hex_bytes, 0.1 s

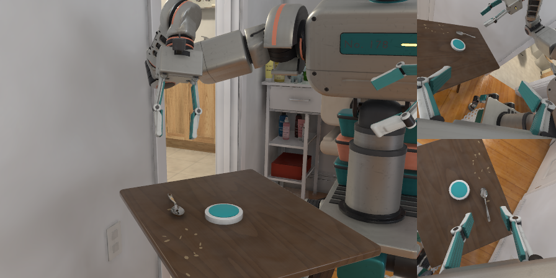R -73 230 928, -4 91 -41, -96 -14 -23, 64. L 317 161 821, -72 52 47, 28 -41 87, 144. Camera 1133, 0 26 97, 100 1 0

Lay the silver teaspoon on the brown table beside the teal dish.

8008008008008008008E1800800800800800800000
